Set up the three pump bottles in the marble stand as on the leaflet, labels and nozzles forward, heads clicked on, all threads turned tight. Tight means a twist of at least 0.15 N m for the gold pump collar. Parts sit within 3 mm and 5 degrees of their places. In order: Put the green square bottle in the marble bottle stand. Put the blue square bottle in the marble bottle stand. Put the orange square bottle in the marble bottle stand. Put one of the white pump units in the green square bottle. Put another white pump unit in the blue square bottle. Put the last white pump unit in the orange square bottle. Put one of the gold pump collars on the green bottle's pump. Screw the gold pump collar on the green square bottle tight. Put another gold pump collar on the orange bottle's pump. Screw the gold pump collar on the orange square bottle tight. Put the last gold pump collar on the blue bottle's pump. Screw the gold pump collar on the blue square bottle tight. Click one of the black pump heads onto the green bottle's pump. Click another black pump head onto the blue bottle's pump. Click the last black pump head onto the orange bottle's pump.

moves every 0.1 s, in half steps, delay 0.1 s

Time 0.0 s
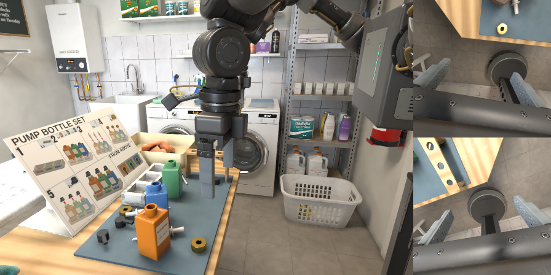C519 R532555476500600500536500593110e582447498 L509559349500600500536500593110e546461309

hold
R500494500 L500494500
R500480500e500482500 L500480500e500482500
R500462500e500464500 L500462500e500464500
R502450500e502450500 L502448502e500450500
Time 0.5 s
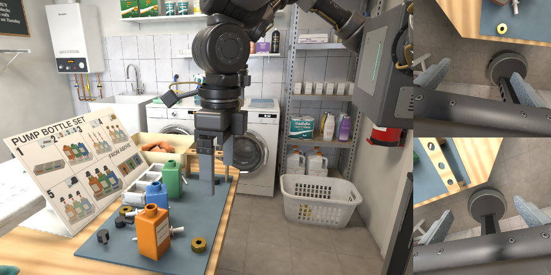C519 R532553476500600500536500593110e582446498 L508557349500600500536500593110e547460309

R502448500e502450500 L502448500e502450500
R502450500e502452500 L502450500e502452500
R500460500e498458500 L500462500e498458500
R500480500e496474499 L500480500e496474501
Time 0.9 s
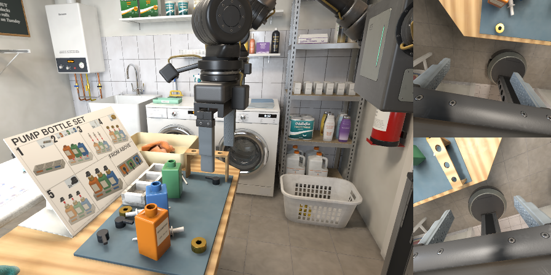C519 R532542476500600500536500593110e582436498 L509546349500600500536500593110e547450309

hold
L500500500
hold
hold
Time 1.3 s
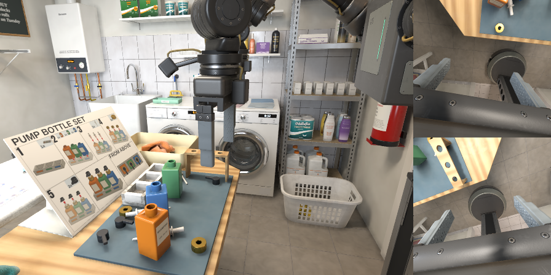C519 R532541475500600500536500593110e581433498 L509545349500600500536500593110e546447309

hold
B502500497
B511500485
B524499467
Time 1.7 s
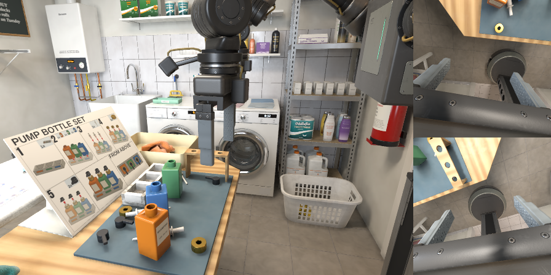C519 R532541476500600500536500593110e582433498 L508545350500600500536500593110e546447309

R493504509 L491502509 B535498451
B541498443
B542498442
R501500504 B537498448
